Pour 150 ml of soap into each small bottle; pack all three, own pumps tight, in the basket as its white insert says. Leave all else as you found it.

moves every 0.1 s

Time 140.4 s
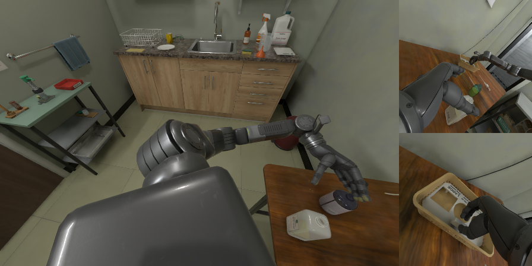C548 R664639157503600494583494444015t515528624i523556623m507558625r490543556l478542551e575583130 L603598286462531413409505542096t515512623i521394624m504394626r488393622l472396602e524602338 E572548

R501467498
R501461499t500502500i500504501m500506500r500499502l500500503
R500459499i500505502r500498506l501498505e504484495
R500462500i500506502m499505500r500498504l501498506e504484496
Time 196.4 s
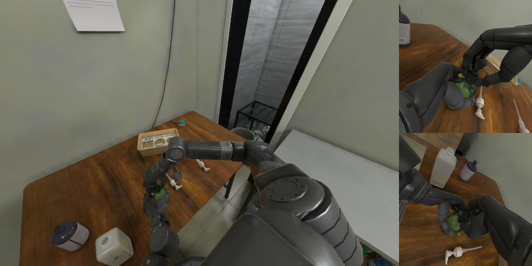C539 R460639326500600500402500479018t515534622i523568625m503566624r488562621l473564609e559598338 L460652328516542589598500483046t517486624i521427626m504423625r487422621l473412610e450638207 E458538

R499500499500553500500t505531485i497475491m501490496
R499500499500555500500t505529487i497477492m501490497
R498500499500557500500t505528487m501491497 L499499499500500500500
R498500499501557500500t505527488i498477492 Li499519495r501503500
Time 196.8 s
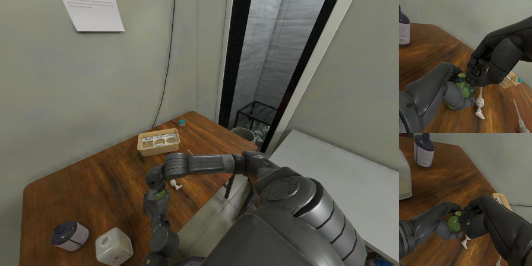C539 R460639325499600499415500552019t515534622i521569625m503566625r488562621l473564609e558607332 L460652328516542589598500482046t517486624i521427626m504423625r487422621l473412610e450638208 E458538

R498500500501555499500t505526489i499478493
R499500500501543499500t502514495i500488497m501496498
R499499500501524499500t499500500i501500500m500501500
Rt499500500i500501500r500501500l500501500
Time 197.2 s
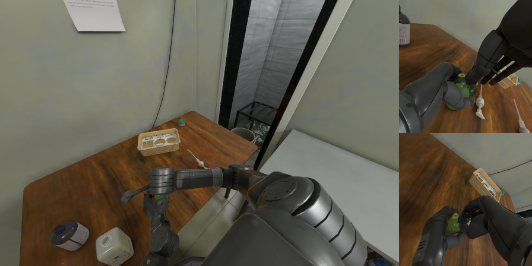C539 R460639325499600500449500586022t515531623i522569626m503567625r488562621l473564609e545617325 L460652328516542589598500482046t517486624i520427625m504424625r488422621l473412610e451638208 E458538

Rt500499500i499502500m500502500r500502500l500502500
Rt500499500i499502500m500502500r500503500l500503500
Rt500499499i499503499m500503500r500504500l500504500 Lt500471494
Rt500489500i500508499m500508500r500511500l500512500
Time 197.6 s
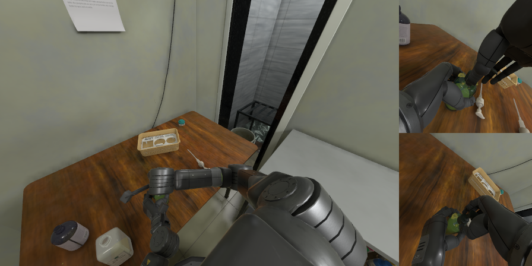C539 R460639325500600500449500586027t515529623i521572625m503570625r488566621l473568609e544617325 L460652328516542589598500483046t517486624i520427625m504424625r488422621l473412610e450638208 E458538

Rt500480501i500512500m500513501r500514500l500516500
Rt500479501i500513500m501514500r500516500l500516500
Rt500488501i500507500m501508500r500511500
Rt500496500i500502500
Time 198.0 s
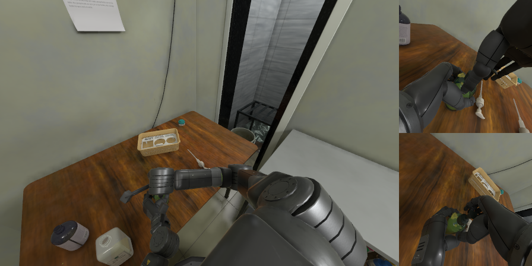C539 R460639325500600500449500586061t515509624i521585625m504584625r487584621l472586610e545617325 L460652328516542589598500483046t517486624i520427625m504424625r488422621l473412610e450638208 E458538

Ri500499500m500501500
R499500500500491500500t500498500i500501500m500503500r500503500l500503500
R499500500499475500500i500502500
R500500501500458500500
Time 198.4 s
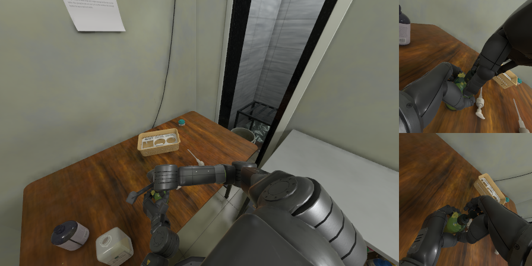C539 R460640325500600499432501573064t515507624i521586625m504586625r487587621l472589609e548615327 L460652328516542589598500483046t517486624i520427625m504424625r488422621l473412610e451638208 E458538

R500499501500448500500
R500499501500444500500
R499498501499445501500
R498498501499447501500e509466520
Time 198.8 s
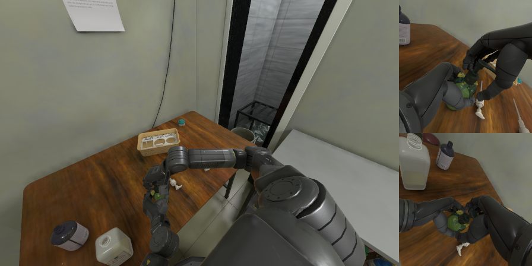C539 R460640325501600500400501507065t515507624i521587625m504587625r487587621l472589609e560603335 L460652328516542589598501483046t516486624i520427625m504424625r488422621l473412610e450638207 E458538

R498498501499448501500 Lt499471494i501519495r500503500
R498498501499449501500 L499500500
R498499501499447500500
R498499500499445500500
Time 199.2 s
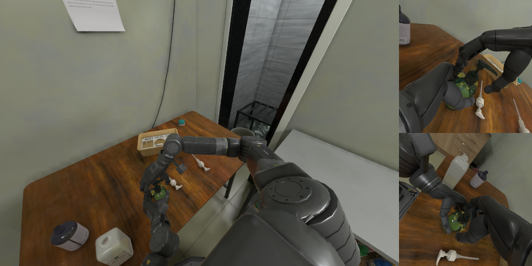C539 R460640326501600500421501439065t515507624i521587625m504587625r487587621l472589609e555595340 L460652328516542589598500483046t515486624i521428625m504424625r488422622l473412610e450638207 E458538

R497498500499443501500
R497499499500443501500t500503500i500497500m500498500r500498500l500499500
R497499499500447500500t500509500i500492500m500492500r500492500l500493500
R498499498500453500500t500507500i500492500m500492500l500492500
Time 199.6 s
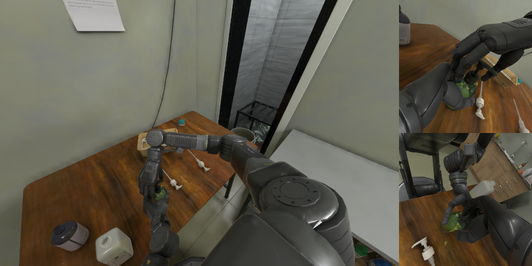C539 R459639326500600500484500401055t515512624i521582625m504582625r487581621l473584610e537594342 L460652328516542589598500483046t515486624i521428625m504424625r488422622l473412610e451638207 E458538

R499499499500467499500t501515499i500493500m500497500 Lt501471495
R500499499501483500500t501500500i500499500m500499500l500500499
R500499500501493500500t500503500i500496500m500495500r500496500l500496500
Rm500495500
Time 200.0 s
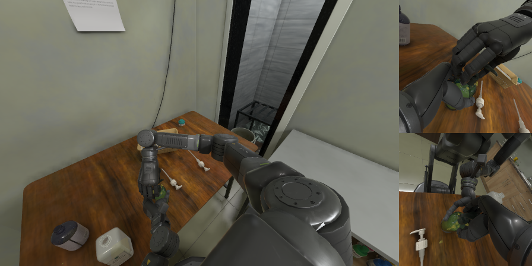C539 R460639326500600500508500400044t515517624i521577625m504577625r487577621l472580609e529593342 L460652328516542589598500483046t515487624i521428625m504424625r488422622l473412610e451638208 E458538

Rt500501500i500499500m500499500
Rt502525495i500487498m500495499
Rt500500501i500499500m500499500r500499500
Rt500510498i500494499m500496499 Lt502471494i499518495r499504499
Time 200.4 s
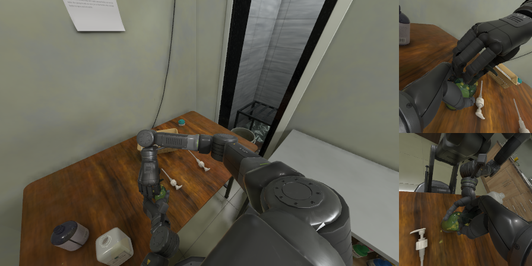C539 R459639326500600500508500400030t516528624i521571625m504573625r488575621l472577609e528593341 L460652328516542589598500483046t516487624i521428625m504424625r488422622l473412610e451638208 E458538

Rt499488502i500504501m500501501
hold
Rt500492501i500504501
Rt500497500
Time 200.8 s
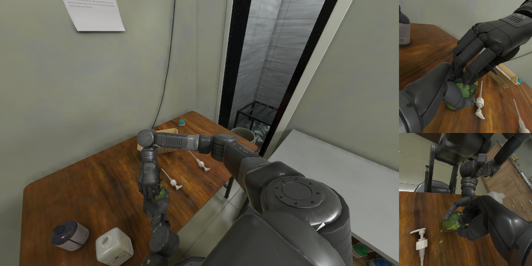C539 R459639326500600500508500400040t515520624i521574626m504574625r488575621l472577609e528593342 L460652328516542589598500483045t517486624i521428625m504424625r487423621l473412610e451638208 E458538

hold
hold
hold
Ri500499500
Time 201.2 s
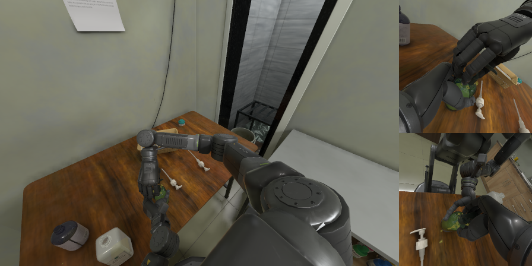C539 R459639326500600500508500400040t515519624i521575626m504574625r488575621l472577609e528593342 L460652328516542589598500483045t517486624i521428625m504424625r487423621l473412610e451638208 E458538

hold
hold
hold
hold
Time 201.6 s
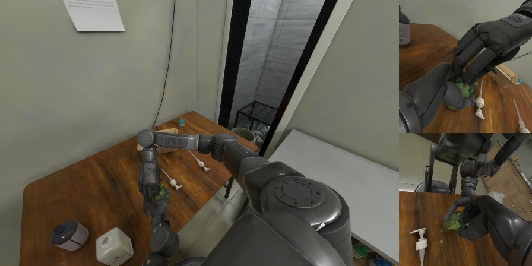C539 R459639326500600500508500400040t515519624i521574626m504574625r488575621l472577609e528593341 L460652328516542589598500483045t517486624i521428625m504424625r487423621l473412610e451638208 E458538

hold
hold
R499499498
R499499497500498500500
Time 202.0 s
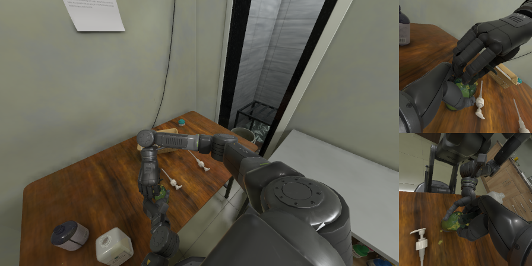C539 R459639326500600500508500400040t515519624i521574626m504574625r488575621l472577609e528593342 L460652328516542589598500483045t517486624i521428625m504424625r487423621l473412610e451638208 E458538

R499499497500488500500 Lt499471494m501509498r501503500
R499499498500479500500
R498499499500483500500
hold
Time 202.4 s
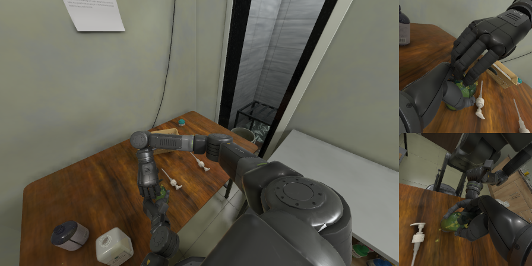C539 R459639326500600500529500404040t515519624i521574626m504574625r488575621l472577609e523592341 L460652328516542589598500483045t517486624i521428625m505424625r488422622l473412610e451638208 E458538

hold
R500499499500500500500t500503500i500495500m500497500r500498500l500498500
R500499499t500508500i500493500m500491500r500492500l500492500
Rt500511500i500493500m500495500r500489500l500489500
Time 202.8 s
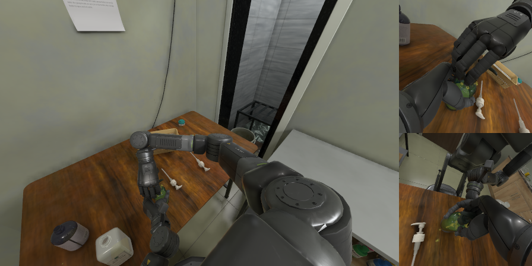C539 R459639326500600500529500404030t515524624i521569626m504569626r488570621l472572609e523592341 L460652328516542589598500483045t516486624i521428625m505424625r488422622l473412610e451638208 E458538

Rt500504500i500493500m500494500r500495500l500495500
Rt500504500i500498499m500496500r500496500l500496500
Rt500507498i500493498m500497499r500495500l500495500
Rt502524492i499485495m500495497
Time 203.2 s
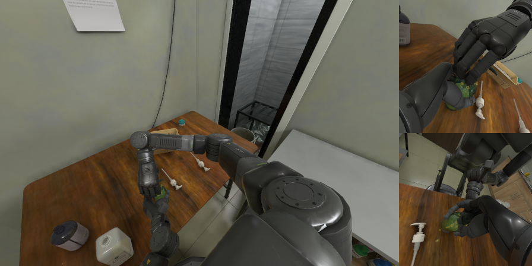C539 R459639326500600500529500404022t515529624i521567626m504565625r487563622l472565609e523592341 L460652328516542589598500483045t516486624i521428625m505424625r488422622l473412610e451638208 E458538

Rt504532486i499479493m500492496
R500499499500502500500t503528489i499480494m500493497
R500499499500515500500i499479493m500492497r500499500l500498500
R500499500500531500500t503525490
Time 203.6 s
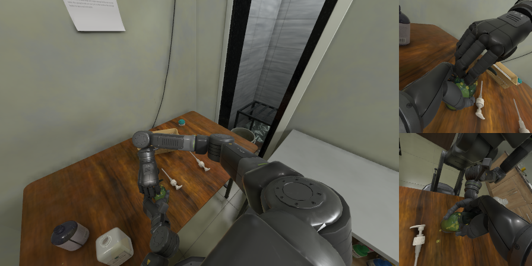C539 R459639326500600500516500401020t514531623i521567626m503565625r488560621l472562609e525593341 L460652328516542589598500483045t516486624i521428625m505424626r488422622l473412610e451638208 E458538

R501499500500545500500t503522492i499481494m501493498e540506504
R501499500500551500500t503519494i499483495m501494498
R501500499500554500500t503518494i499484495
R501500499500555500500t504518494i498485496
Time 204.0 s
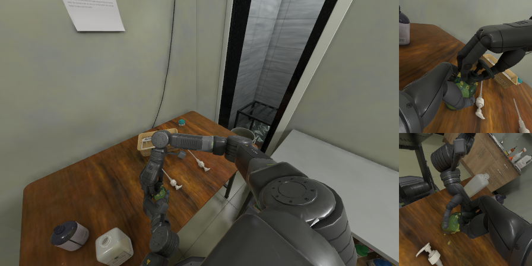C539 R460640326500600500448500414020t514531624i522567626m504565625r488560621l472561609e542595341 L460652328516542589598500482045t516486624i521428625m505424626r488422622l473412610e450638207 E458538

R501500499501554500500
R500500499500554500500
R500500498500553500500t503517494i499484495 L499499499
R500500498500551500500t503516495m500494498e522509491
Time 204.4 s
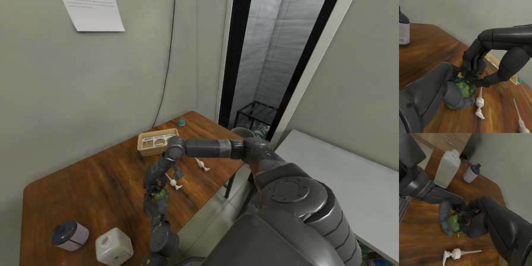C539 R460640325501600500404501471020t515531624i521567626m504565625r488560621l472561609e558596339 L460652328516542589598500482045t516486624i521428625m505424626r488422622l473412610e450638208 E458538

R499500498500550500500
R499500499500551500500t503518494 Lt502471494
R499499499501553500500
R499499499501555500500
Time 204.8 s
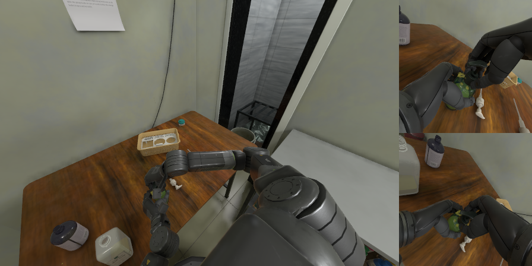C539 R460639325500600500408501540020t515531624i521567626m504565625r488560621l472561609e559603335 L460651328516542589598501482045t516486624i521428625m505424626r488422622l473412610e450638207 E458538

R498499499501554501500
R498499499501552500500t503517495i499486496
R499499500501537500500t501508498i500494498m500498499
Rt500499500i500501500m500501500
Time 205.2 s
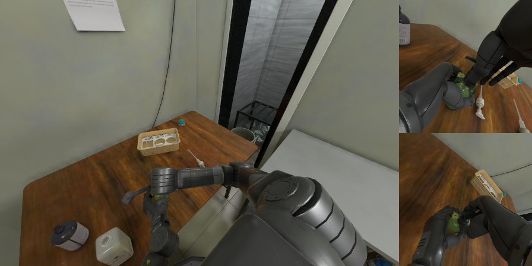C539 R460639324499600500447499585021t515530624i521567626m504565625r488560621l472561609e546615327 L460651328516542589598501483045t516486624i521428625m505424626r488422622l473412610e451638208 E458538

R500499500500504499500r500501500l500501500
Rt500499500i500502500m500502500r500502500l500502500
Rt500498500i500502500m500502500r500503500l500503500 Lt503471494
Rt500496500i500504500m500504500r500505500l500505500
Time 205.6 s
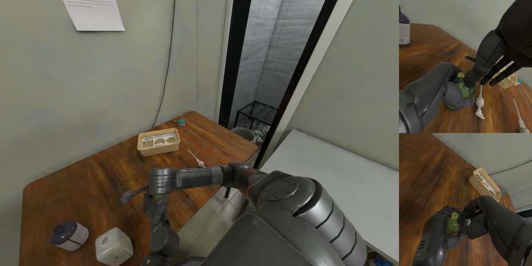C539 R460639325500600500448500585025t514528624i522570626m504567625r488562621l472563609e545616326 L460651328516542589598501483045t516486624i521428625m505424626r488422622l473412610e450638208 E458538

Rt500490500i500507499m500509500r500513500l500512500
Rt501485500i500511499m500514500r500517500l499517500
Rr500515500l500516500
R499500500r500509500
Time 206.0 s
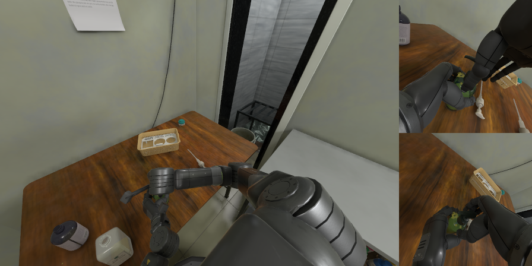C539 R460639325500600500448500585052t515514624i522581625m504581625r487580622l472582610e545616326 L460651328516542589598500483045t517486624i521428625m505424626r488423622l473412610e451638208 E458538

hold
hold
Rl501501500
hold
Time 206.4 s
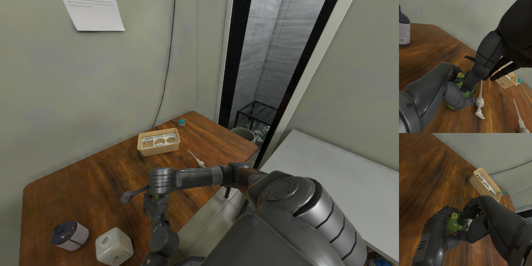C539 R460639325500600500448500585055t515512624i522582625m504582625r487582622l472584610e545616326 L460651328516542589598500483045t517486624i521428625m505425626r488423622l473412610e451638208 E458538

R499499499500491500500t500495500i499505500m500505500r500505500l501505500
R499499500500479500500
R500499501500467500500t500495500
R500499501500460500500
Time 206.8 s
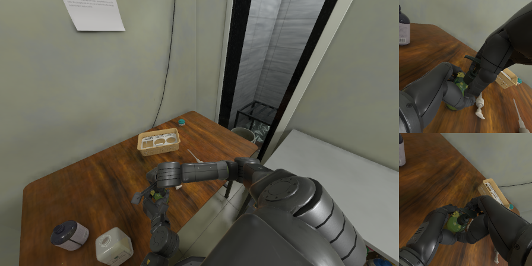C539 R460640325501600500423501564064t515507624i521586625m504587625r487587622l473589609e551612329 L460651328516542589598500483045t517486624i521428625m505425626r488423622l473412610e451638208 E458538

R500499500500457501500
R499499500500457501500
R499499501500459501500l499501500
R498499501499463500500
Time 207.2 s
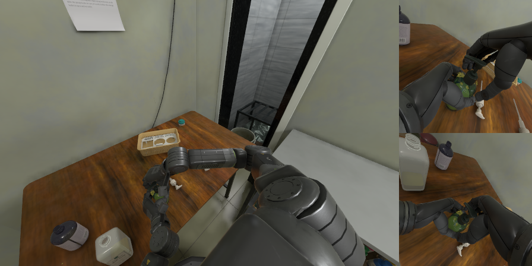C539 R460640325500600500401500512065t515507624i521586625m504587625r487587622l473589609e560602335 L460651328516542589598500483045t517486624i521428625m505425626r488423622l473412610e450638208 E458538

R499499501499474500500
R499499500499485501500e501489505 Lt500472494m499509498r500504499
R500499500500494501500
R499499499500498500500
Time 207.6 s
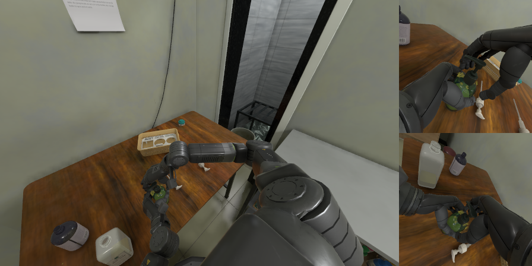C539 R460640325500600500400500492065t515507624i521586625m504587625r487587622l472589609e561597338 L460652328516542589598500483045t517486624i521428625m504425626r488423621l473412610e450638207 E458538

R499499499
hold
hold
hold
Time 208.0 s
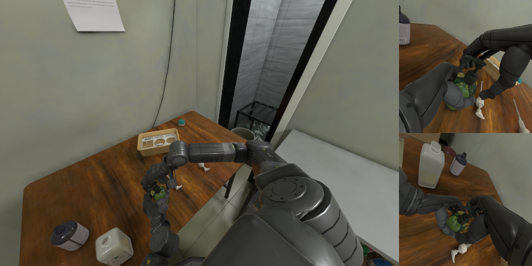C539 R460640325500600499400500492065t515507624i521586625m504587625r487587622l472589609e561597338 L460652328516542589598500483045t517486624i521428625m504425626r488423621l473412610e450638208 E458538

hold
hold
R498500500
R497500500501502500500 Lt499471494
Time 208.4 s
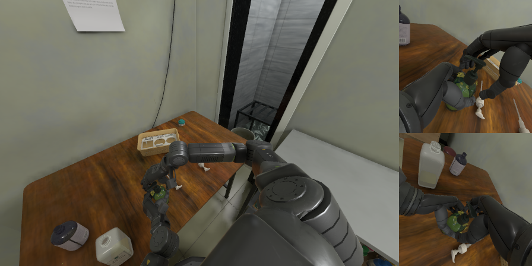C539 R460640326500600500400500492065t515507624i521586625m504587625r487587622l472589609e561598338 L460652328516542589598500483045t517486624i521428625m504425626r488423621l473412610e450638208 E458538

R498499499501513500500
R499499498500524500500
R500499499500520500500
hold
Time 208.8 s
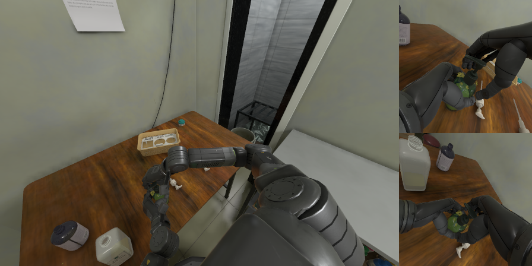C539 R460640325500600500401500516065t515507624i521586625m504587625r487587622l472589609e560601336 L460652328516542589598500483045t517486624i521428625m504425626r488423621l473412610e450638208 E458538

R499499500
Rt500505500i500497500m500497500r500497500l500499500
Rt500510500i500491500m500492500r500492500l500493500
Rt500514500i500487500m500488500r500488500l500489500
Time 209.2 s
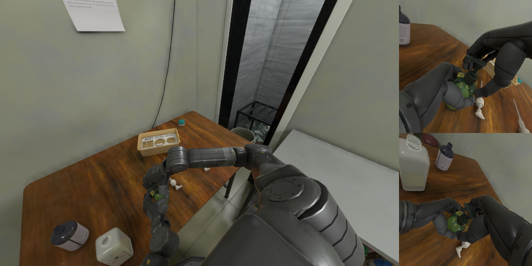C539 R460640325500600500401500516053t515513624i521581625m504582625r487582622l472584610e560601336 L460652328516542589598500483045t517486624i521428625m504425626r488423621l473412610e450638208 E458538

Rt500512500i500488500m500488500r500488500l500489500
Rt500510500i500488500m500488500r500488500l500490500
Rt500508500i500489500m500488500r500488500l500489500
Rt500508500i500490500m500489500r500489500l500489500 Lt499472494i500517496m501509498
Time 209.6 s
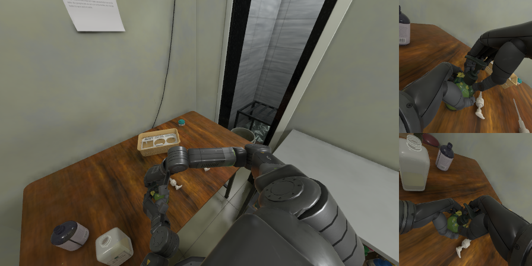C539 R460640325500600500401500516026t515525624i521567626m504566625r487566622l472570610e560601336 L460652328516542589598500483045t516486624i521428625m504425626r488423621l473412610e450638208 E458538

Rt500508500i501500500m500495500r500495500l500495500
Rt500507498i500494498m500498499r500495500l500494500
Rt503529488i499481493m501494496
Rt506546474i499469487m501487494r500498500
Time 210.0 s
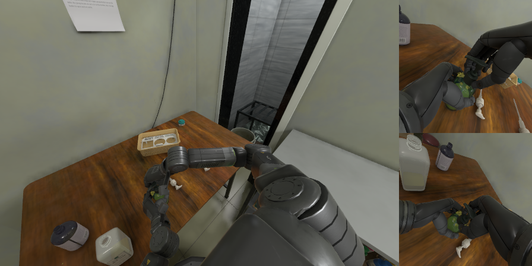C539 R460640325500600500401500516019t516530623i520567625m504562624r487560622l472563610e560601336 L460652328516542589598500483045t516486624i521428625m505424626r488423621l473412610e450638208 E458538

Rt508550468i499466484m501486493
R499499500500503500500t508549468i500463483m501484493r500499500l501498500
R499499499500514500500t506544474i500465485m501485494r500497500l501497500
R499500498500527500500t505539479i499467487m501487495
